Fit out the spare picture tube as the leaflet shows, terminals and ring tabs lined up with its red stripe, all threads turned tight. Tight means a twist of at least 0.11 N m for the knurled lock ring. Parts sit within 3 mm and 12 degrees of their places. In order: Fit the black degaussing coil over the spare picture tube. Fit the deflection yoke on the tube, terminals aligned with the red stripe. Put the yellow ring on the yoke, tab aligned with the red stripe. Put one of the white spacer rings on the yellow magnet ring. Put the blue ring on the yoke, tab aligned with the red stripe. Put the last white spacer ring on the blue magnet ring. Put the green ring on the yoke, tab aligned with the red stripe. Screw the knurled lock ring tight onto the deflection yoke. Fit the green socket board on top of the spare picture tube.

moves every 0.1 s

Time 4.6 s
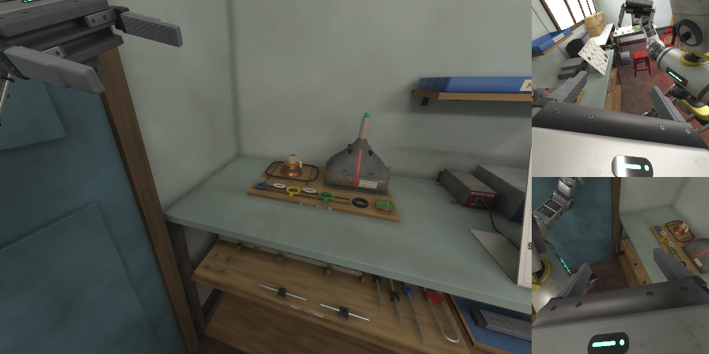C526 R541488275439555556551474582110e621505217 L467489312594523475468540414110e399538292 E500526

hold
B500500497
B500500488
B500500476
L501500500 B500500464
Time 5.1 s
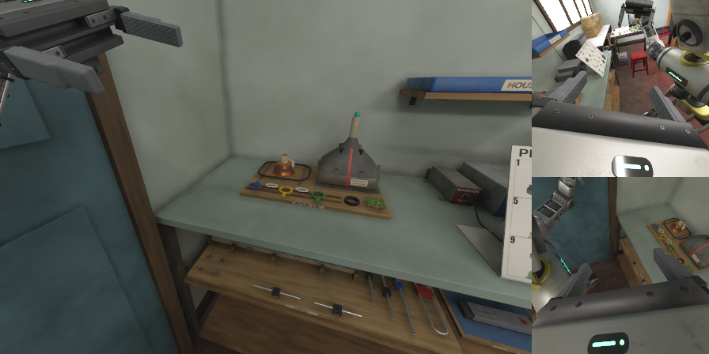C526 R541488275439555556551474582110e621505219 L467489312594523475468540414110e398538290 E500526

B500500454
B500500445
R501500499 B500500437
L501500500 B500500430
B500500425
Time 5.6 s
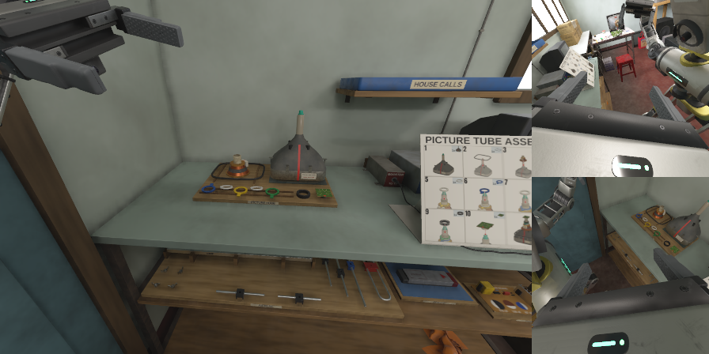C526 R541488275438555556551474582110e621506221 L468489312594523475468540414110e397538289 E500526

B500500422
B500500422
B500500423
B500500426
B500500430
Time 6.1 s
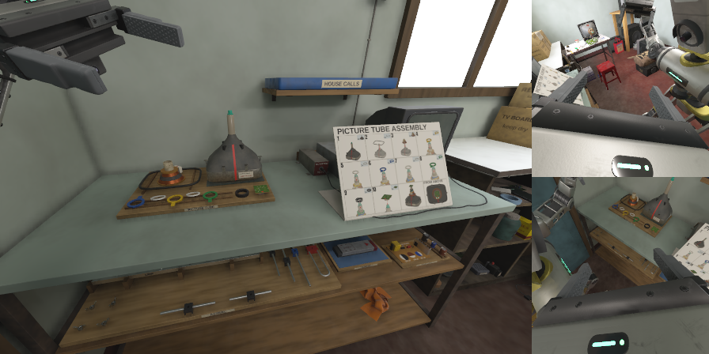C526 R541488275439555556551474582110e621506220 L468489312594523475468540414110e397538289 E500526

B500500436
B500500444
B500500454
L499500500 B500500465
R499500501 B500500476
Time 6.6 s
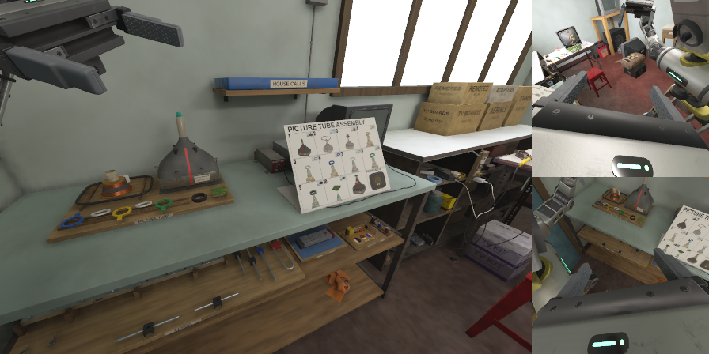C526 R541488275439555556551473582110e621506218 L467489312594523475468540414110e398538291 E500526

B500500488
L499500500 B503500494
B512500490
B525500480
B538499470
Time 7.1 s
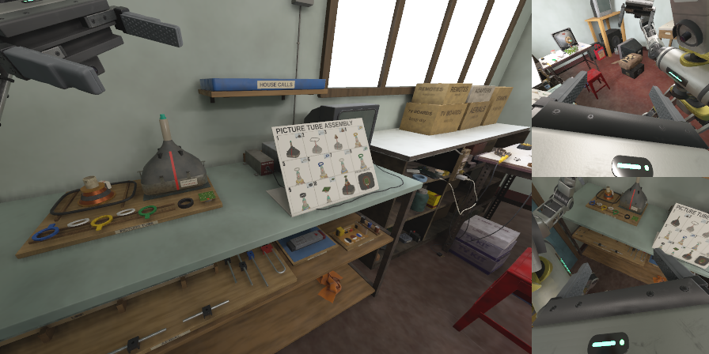C525 R541488275439555556551473582110e621506217 L467489312594523475468540414110e399538292 E500526

B548498461
B555497454
L501500501 B561497450
B564497448
B564497447
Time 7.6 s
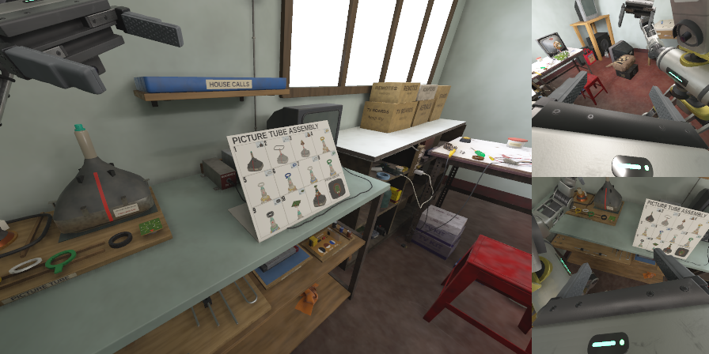C526 R541488275439555556551473582110e621505216 L467489312594523475468540414110e397538286 E500526

B562497448
R501500499 B557498452
B550498459
B540498467
B529499475
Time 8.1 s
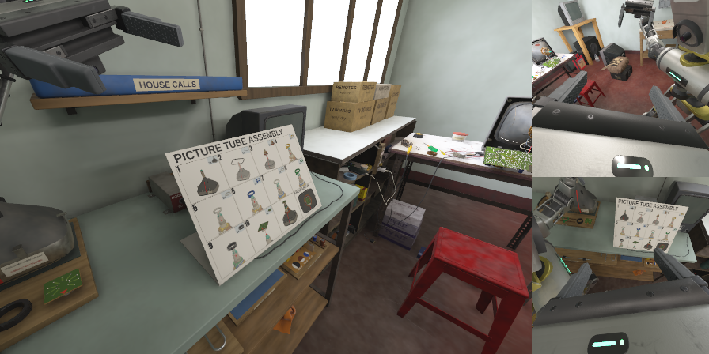C526 R541488275438555556551474582110e621506216 L467489312594523475468540414110e398538289 E500526

B518500485
L499499498
R499500499
hold
hold
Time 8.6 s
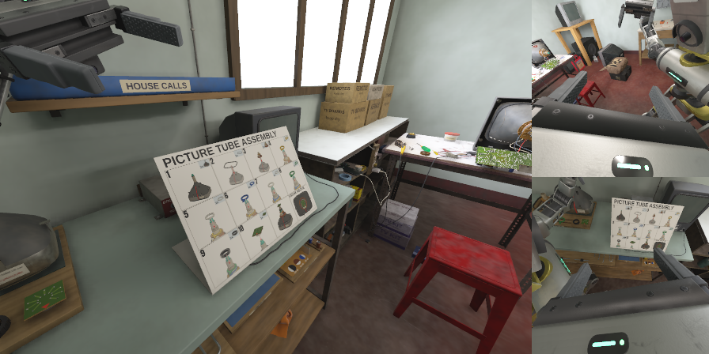C526 R541488275439555556551473582110e621506217 L467489312594523475468540414110e399538292 E500526

R500500501
hold
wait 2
R500498500 L500498500
R500493500e500493500 L500493500e500493500
R500486500e501486500 L500486500e500486500
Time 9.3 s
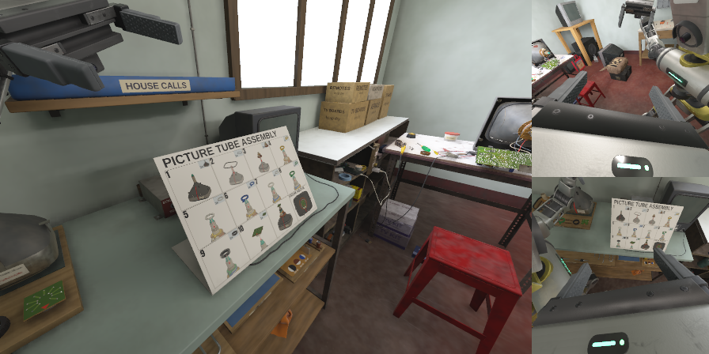C526 R541487275439555556551474582110e621505217 L467488312594523475468540414110e399538292 E500526

R500480500e501480501 L500480500e500480500
R500476500e499477500 L500476500e500476500
R500475500e498476498 L500475500e501476501
R500476500e498476498 L500476500e501477501
R500478500e500478500 L500478500e500478500
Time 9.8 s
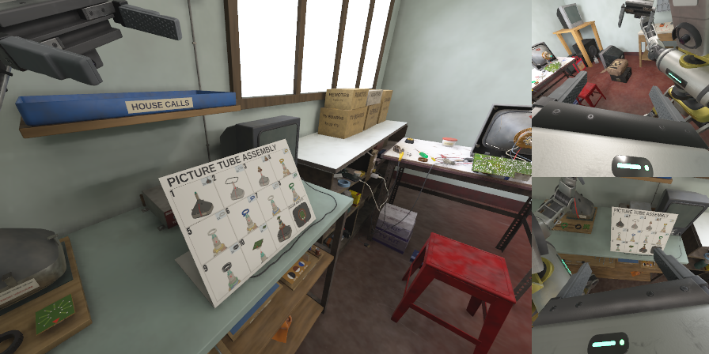C526 R541486275439555556551473582110e620504216 L467487312594523475468540414110e399537292 E500526

R500479500e500479501 L500479500e500479500
R500480500e500480500 L500479500e500480500
R500481500e500481500 L500481500e500481500
R500481500e500481500 L500481500e500481500
R500481500e500481500 L500481500e500481500
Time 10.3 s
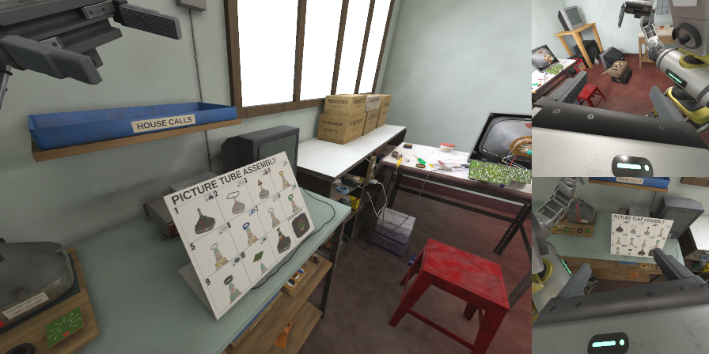C526 R541486275439555556551473582110e620503217 L467487312594523475468540414110e399535292 E500526

R500481500e500481500 L500481500e500481500
R500481500e500481500 L500481500e500481500
R500481500e500481500 L500482500e500481500
R500481500e500481500 L500482500e500481500
R500483500e501483501 L500483500e499483499
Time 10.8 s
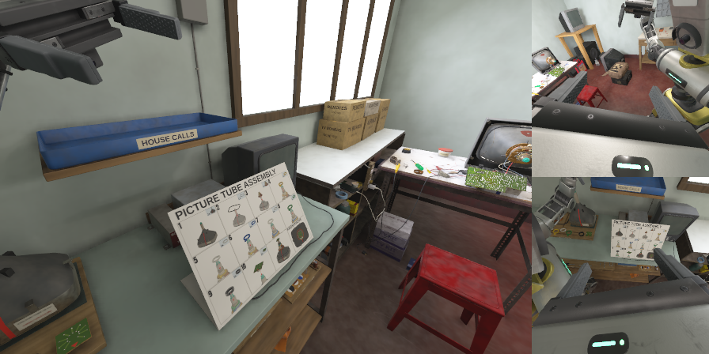C526 R541486275439555556551474582110e620504216 L467487312594523475468540414110e399537292 E500526

R500488500e503486502 L500487500e498486498
R500494500e503493501 L500493500
R500498500e501498501 L500498500
hold
hold
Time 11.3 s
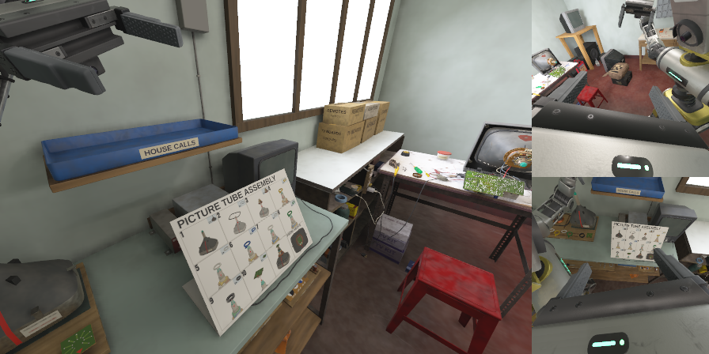C526 R541488275439555556551474582110e621506217 L467489312594523475468540414110e399538292 E500526

hold
hold
E510501
E533503
E566505
E599508
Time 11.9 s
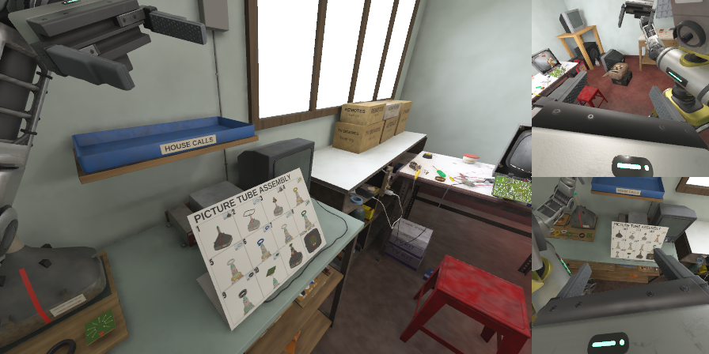C526 R546488270445555563560474575110e619505203 L477489315591523465458540418110e406538303 E506526

E626510
E642511
E647511
E639511
E619509
